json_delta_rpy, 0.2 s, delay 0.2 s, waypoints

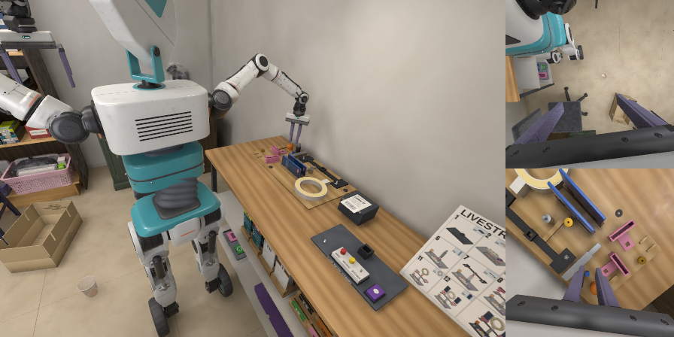R 88 -753 120, 0 1 -100, 85 53 0, 27. L 338 283 472, 0 0 -100, 0 100 0, 128. Base. Camera -750 163 720, 66 -50 -56, -56 -82 6

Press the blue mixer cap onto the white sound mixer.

{"right": {"position": {"x": -1.5, "y": -0.3, "z": 0.1}, "rotation": {"roll": 0.0, "pitch": -0.2, "yaw": 0.0}}, "left": {"position": {"x": 0.4, "y": -0.9, "z": 0.0}, "rotation": {"roll": 0.1, "pitch": 0.1, "yaw": 0.0}}, "base": {"forward": 0.0, "left": 0.0, "turn_left": 3.5}}
